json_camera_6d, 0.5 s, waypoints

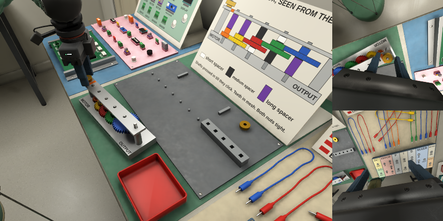R 236 79 194, 4 72 70, 51 59 -63, 110. L -228 -98 680, 5 72 70, 1 -70 72, 40. Camera 485, -4 -72 -70
{"right": {"position": [0.236, 0.079, 0.194], "rotation": [0.861, -0.380, 0.338, 0.506, 0.586, -0.632], "gripper": 0.110}, "left": {"position": [-0.228, -0.098, 0.680], "rotation": [-0.999, 0.028, 0.038, 0.008, -0.698, 0.716], "gripper": 0.040}}

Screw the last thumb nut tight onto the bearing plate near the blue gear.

{"right": {"position": [0.235, 0.079, 0.194], "rotation": [0.861, -0.379, 0.339, 0.507, 0.586, -0.632], "gripper": 0.110}, "left": {"position": [-0.223, -0.115, 0.660], "rotation": [-0.999, 0.033, 0.033, 0.000, -0.698, 0.716], "gripper": 0.040}}
